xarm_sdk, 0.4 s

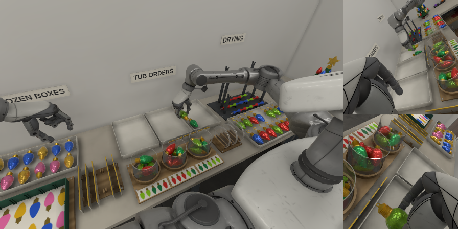R 613 -55 141, 1 -25 -97, 0 97 -25, 21, tips 14 25 134, 16 76 135, 7 48 68, -11 46 61. L 521 481 313, 6 -16 -98, -36 92 -17, 28, tips 14 -21 134, 17 -81 136, 7 -47 80, -11 -44 71. Base. Camera 31 328 685, 69 -37 -62, -46 -89 2
right.set_servo_cartesian([613.4, -55.5, 140.6, -165.5, 0.4, -179.7])
right.set_gripper_position(170)
right.move_thumb(14.4, 24.9, 133.6)
right.move_index(16.0, 75.7, 135.5)
right.move_middle(7.0, 48.0, 68.2)
right.move_ring(-10.6, 45.6, 60.8)
left.set_servo_cartesian([521.3, 480.6, 313.2, -170.0, -0.1, -158.4])
left.set_gripper_position(226)
left.move_thumb(13.6, -20.6, 134.2)
left.move_index(16.6, -81.4, 135.7)
left.move_middle(6.9, -47.3, 79.8)
left.move_ring(-10.7, -43.7, 70.9)
base.move(0.0, 0.0, 0.0)

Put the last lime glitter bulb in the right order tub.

right.set_servo_cartesian([498.7, -62.2, 163.1, -176.3, -0.3, -169.0])
right.set_gripper_position(50)
right.move_thumb(14.4, 35.9, 131.6)
right.move_index(17.6, 64.3, 132.7)
right.move_middle(7.0, 48.4, 67.7)
right.move_ring(-11.6, 46.2, 60.0)
left.set_servo_cartesian([521.2, 480.2, 313.5, -170.1, 0.0, -158.4])
left.move_thumb(13.1, -21.1, 134.2)
left.move_middle(6.9, -47.3, 79.2)
left.move_ring(-10.6, -43.7, 70.8)
base.move(-0.2, 0.1, 0.0)
